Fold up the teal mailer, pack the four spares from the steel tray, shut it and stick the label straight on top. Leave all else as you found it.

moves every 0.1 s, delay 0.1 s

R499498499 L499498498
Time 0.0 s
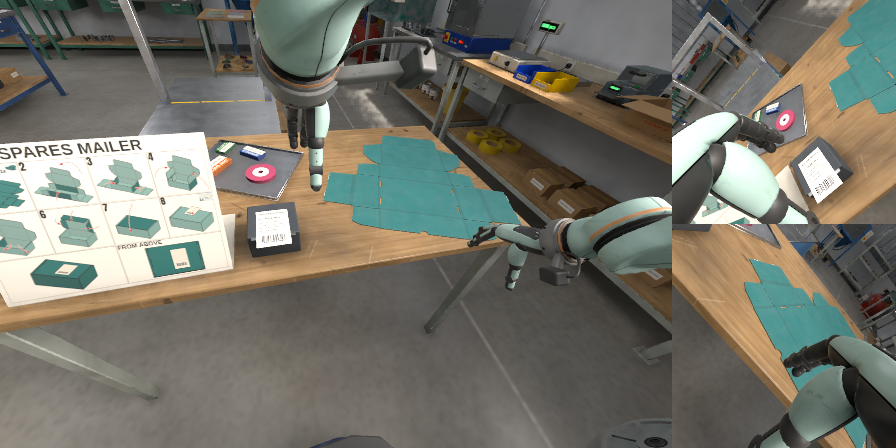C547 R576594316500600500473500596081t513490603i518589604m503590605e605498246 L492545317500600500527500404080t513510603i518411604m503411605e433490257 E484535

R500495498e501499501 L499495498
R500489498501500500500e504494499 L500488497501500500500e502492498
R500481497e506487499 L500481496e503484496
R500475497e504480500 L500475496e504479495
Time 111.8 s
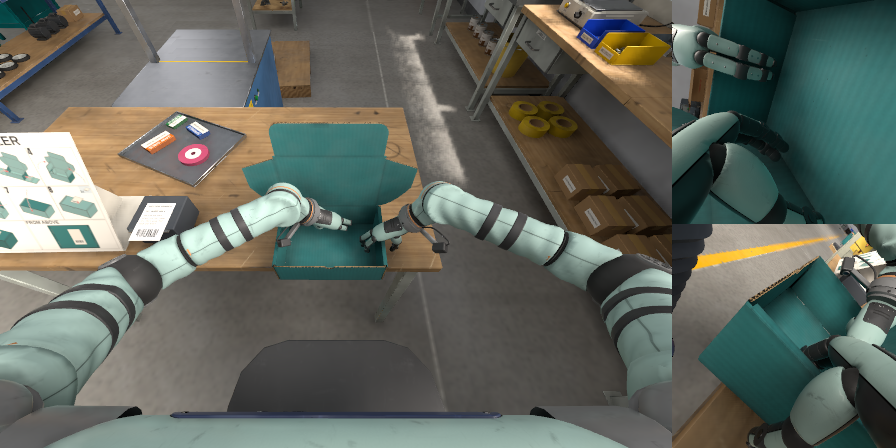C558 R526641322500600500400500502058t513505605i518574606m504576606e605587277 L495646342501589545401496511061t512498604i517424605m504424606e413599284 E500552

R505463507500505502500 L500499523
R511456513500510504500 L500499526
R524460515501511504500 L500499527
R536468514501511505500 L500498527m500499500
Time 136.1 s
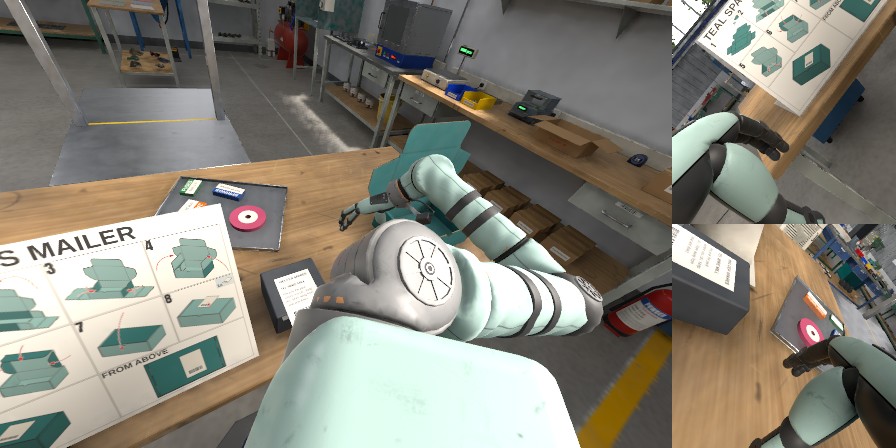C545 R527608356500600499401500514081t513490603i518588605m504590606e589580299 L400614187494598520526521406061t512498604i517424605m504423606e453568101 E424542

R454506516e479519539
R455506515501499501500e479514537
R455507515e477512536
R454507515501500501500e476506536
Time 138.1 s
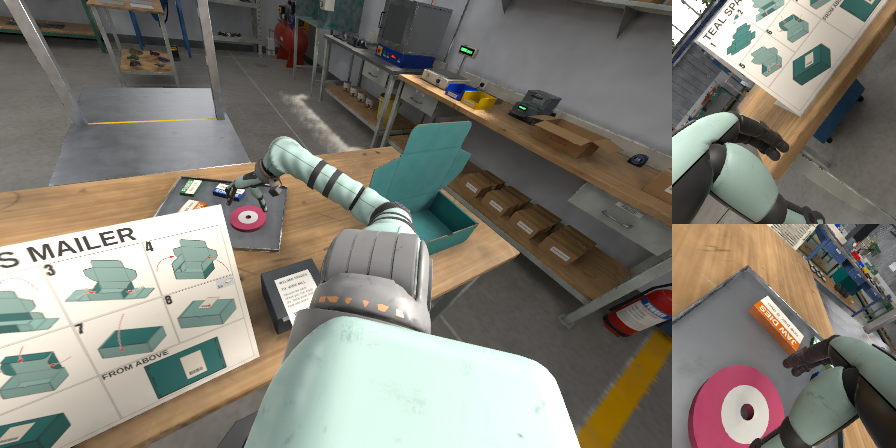C545 R456622380497600501401497513081t513490603i518588605m504590606e544591345 L400615187494598520526521406061t512498604i517424605m504423606e453568101 E424542

hold
Ri500502499
Rt500496499i500506498m500502499
Rt500489495i500514493m500509495
Rt499484490i500519488m500514490
Rt499485489i500517488m500514490
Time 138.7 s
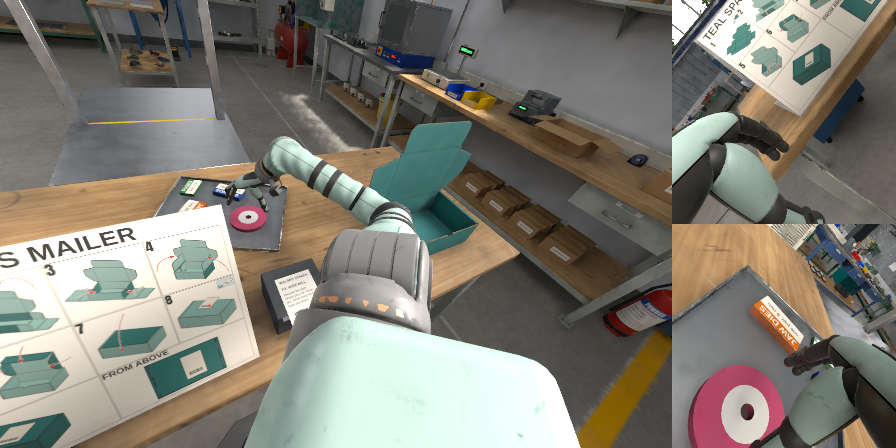C545 R456622380497600501401497513081t513483600i518595602m504595603e544591345 L400615187494598520526521406061t512498604i517424605m504423606e453568101 E424542

Rt498490491i500512490m500512491
Rt501495495i500508493m500508494
Rt501497497i500505494
Ri500501497
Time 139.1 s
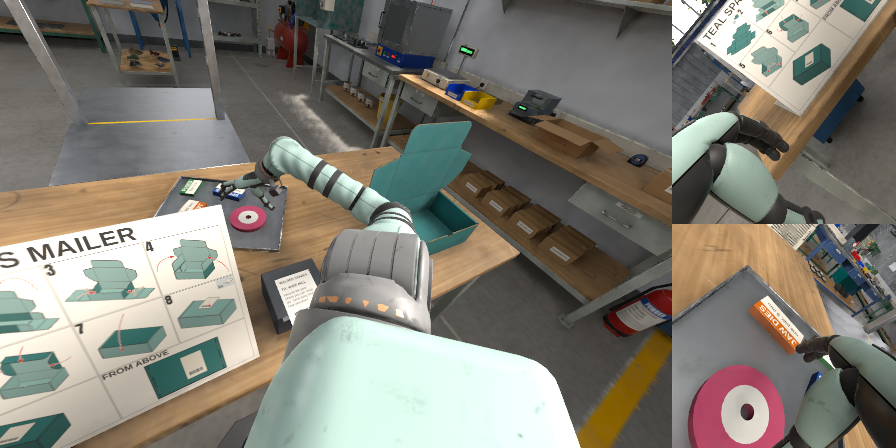C545 R456622380497600501401497513081t512470590i518610591m504610592e544591345 L400615187494598520526521406061t512498604i517424605m504423606e453568101 E424542

R501502499t500504503i500492505m500495504
R500511498i500493505
R500518498m500495504
R500519498t500502502i500498502m500497502
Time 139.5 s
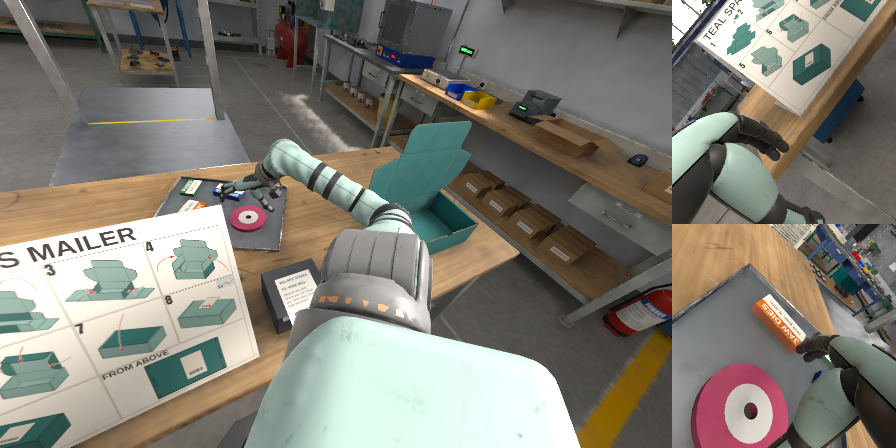C545 R456625380497600501401497513081t512472592i518604594m504606595e544593344 L400615187494598520526521406061t512498604i517424605m504423606e453568101 E424542

R500515499500499501500
R501514499t500502502
R501512499t501500500i500498501m500498501e497510494
R501506499t500498498i500499500m500500501e497507496
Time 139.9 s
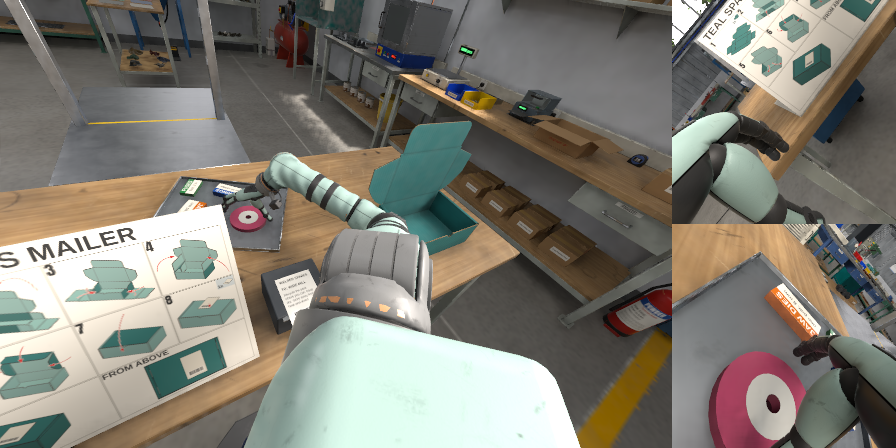C545 R456633379496600500401496512081t513475595i518603596m504604596e543598341 L400615187494598520526521406061t512498604i517424605m504423606e453568101 E424542

Rt500499499i500501499m500501500
Rt500501501i500501500m500501500
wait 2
Rt500501500i500498501m500498501
Rt500505503i500493504m500494504
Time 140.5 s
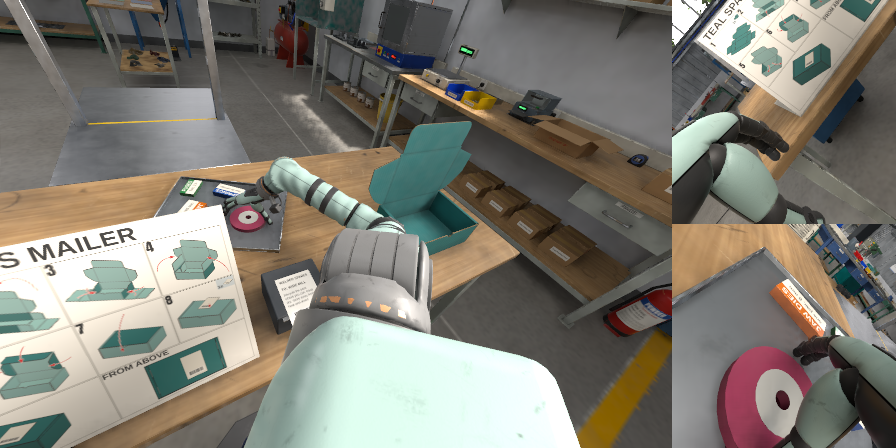C545 R456634379496600500401496512081t513475595i518603596m504604597e543598341 L400615187494598520526521406061t512498604i517424605m504423606e453568101 E424542

Rt500504503m500494504
Ri500495503m500494503
Rt500502501i500496502m500494503
Rt500503501i500496502m500495503
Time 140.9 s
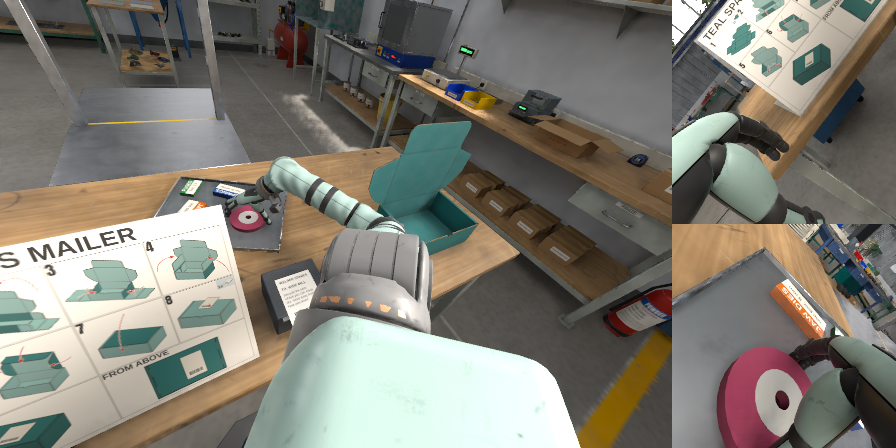C545 R456634380496600500401496512081t513478597i518596600m504597601e543598341 L400615187494598520526521406061t512498604i517424605m504423606e453568101 E424542

Rt500505502i500497502m500495503
Rt500505503i500498502m500494503
Ri500497502m500493503
Rt500504502i500495502m500493502
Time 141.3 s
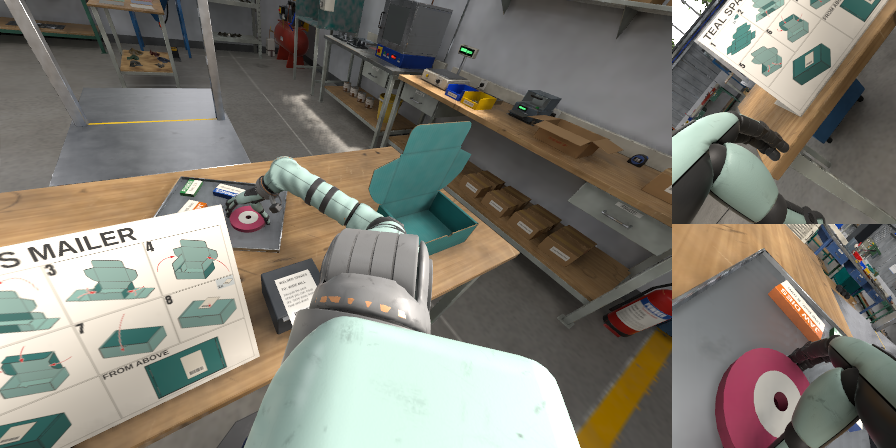C545 R456634380496600501401496512081t513481599i518593602m503595604e543598341 L400615187494598520526521406061t512498604i517424605m504423606e453568101 E424542

Rt500505503i500499501m500492502
Rt500501500
hold
Rm500494501
hold
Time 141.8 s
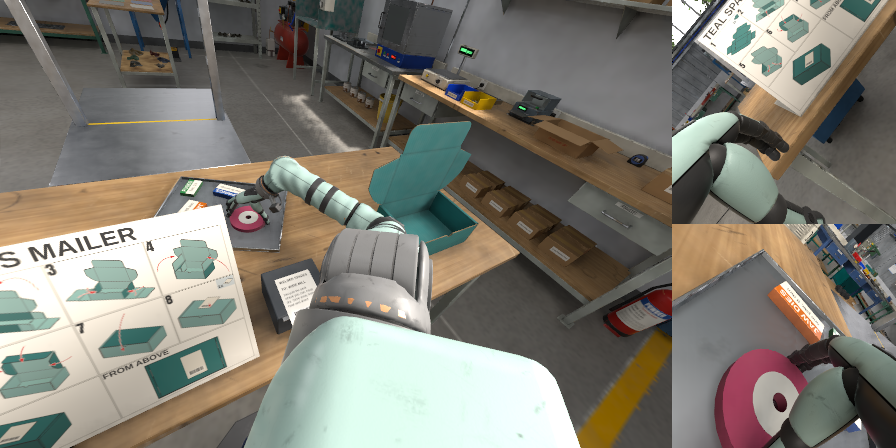C545 R456633380495600501401495512081t513482599i518593603m503592604e543598341 L400615187494598520526521406061t512498604i517424605m504423606e453568101 E424542

hold
Rm500499500
Rt500506503i500493503m500498501
Rt500513504i500488504m500495501
Rt500520505i500484504m500492501
Ri500484504m500492501
Rt500518504i500483505m500492502
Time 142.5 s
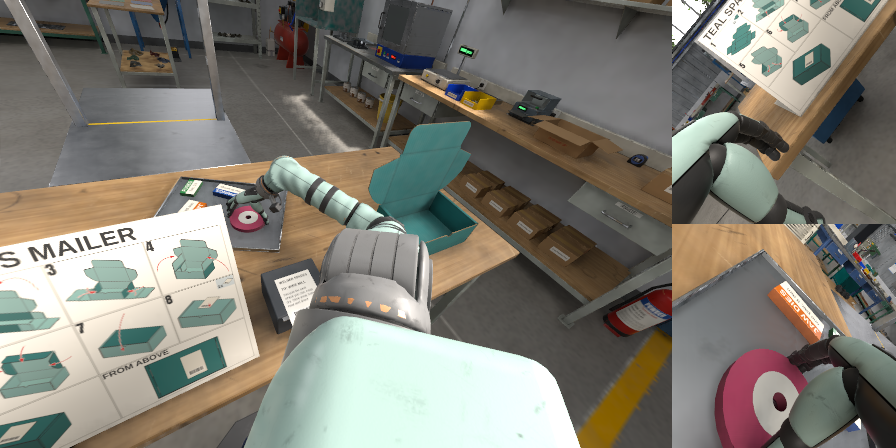C545 R456633380496600501401496512081t513485601i518591603m504590604e542598341 L400615187494598520526521406061t512498604i517424605m504423606e453568101 E424542

hold
hold
hold
R501493500
R504482500
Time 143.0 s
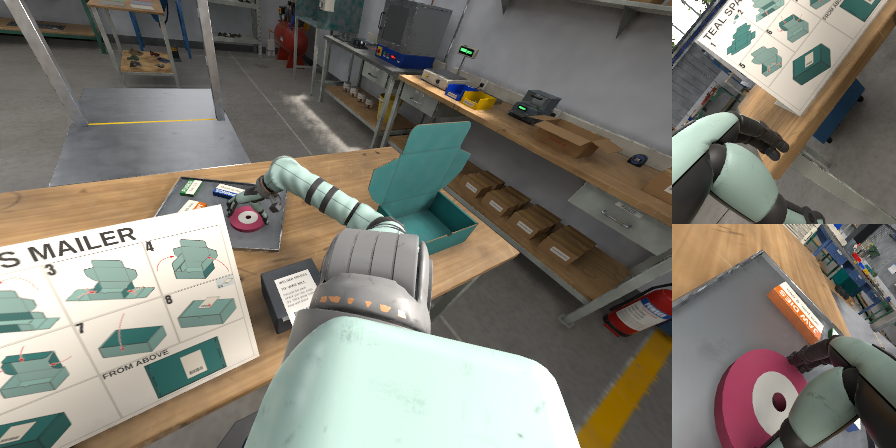C545 R456633380495600500401495512081t513485601i518592603m504590605e543597342 L400615187494598520526521406061t512498604i517424605m504423606e453568101 E424542

R519473496500500499500
R536470491
R546473489500500499500e538486487
R550479488e538490481
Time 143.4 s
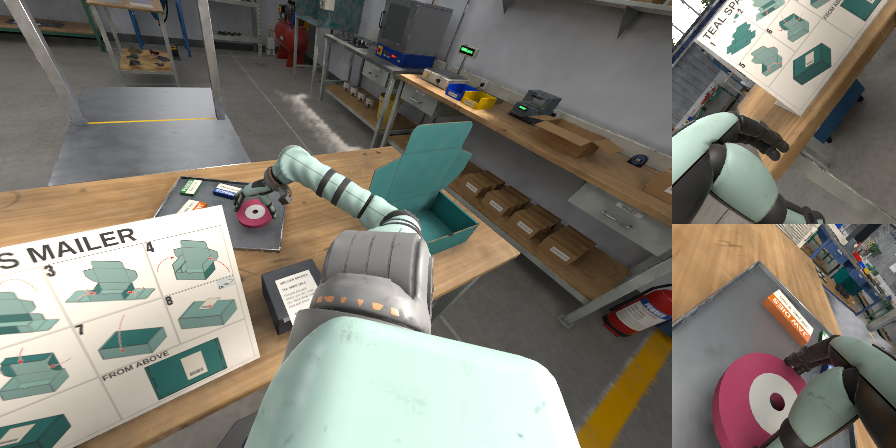C545 R467622377496600501401496513081t513486601i518590604m503590605e556591339 L400615187494598520526521406061t512498604i517424605m504423606e453568100 E424542

R551485489499500499500e539490477
R552489489499500498500e537490474
R552491489e534492471
R552492488
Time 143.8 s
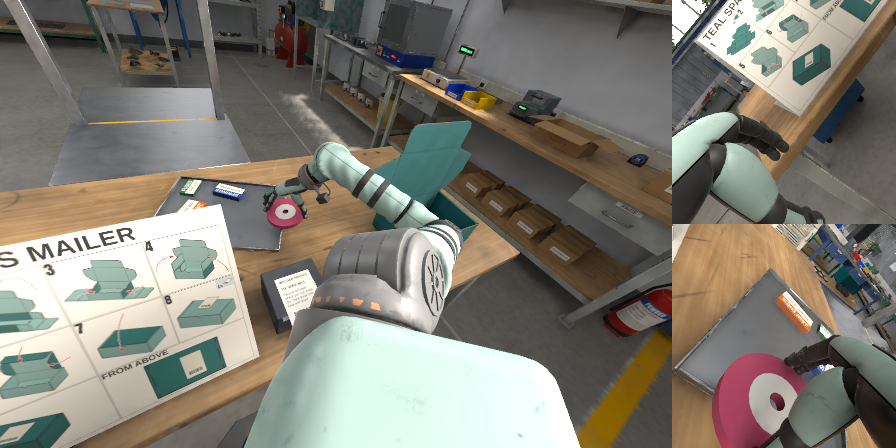C545 R489617372498600501401498513081t513486601i518590604m503590606e572587327 L400615187494598520526521406061t512498604i517424605m504423606e453568101 E424542

R553494488
R554494488499500498500
R554492489499502498500e524489465
R552490489500504499500
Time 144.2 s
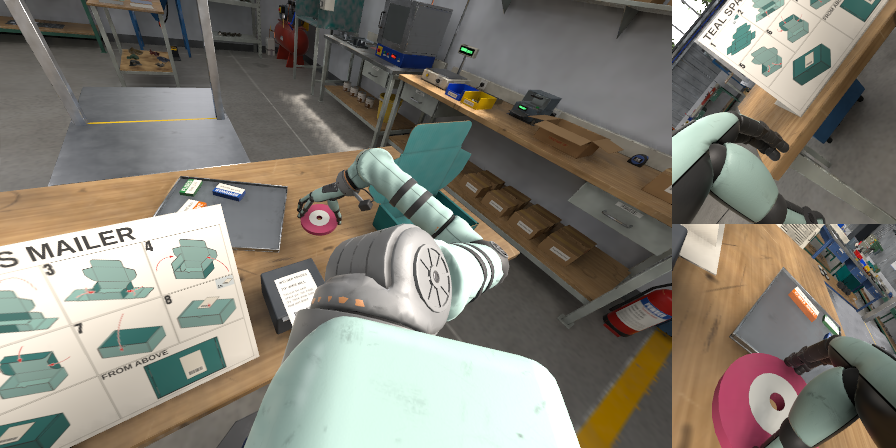C545 R512614367499600500401499514081t513486601i518590604m503590606e584583311 L400615187494598520526521406061t512498604i517424605m504423606e453568101 E424542

R552486491500506500500e518489464
R552483495500508500500e511496469
R552484500500509500500e505503475
R553486505500509500500e502504483
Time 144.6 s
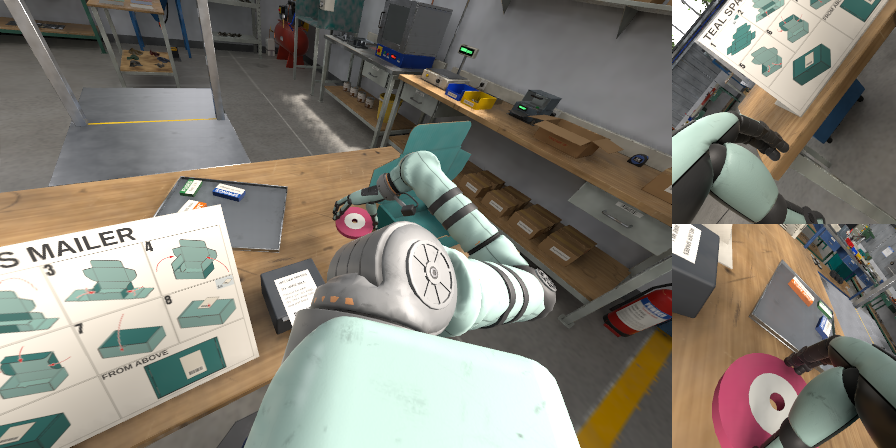C545 R534608364499600501403499524081t513486601i518590604m503590606e589582297 L400615187494598520526521406061t512498604i517424605m504423606e453568101 E424542

R552488511499509500500e502500491
R551491516499509500500t500515503i498484504e500500500
R548493521500509500500e499499507
R544499524501510500500t500512502i500493501m500495500
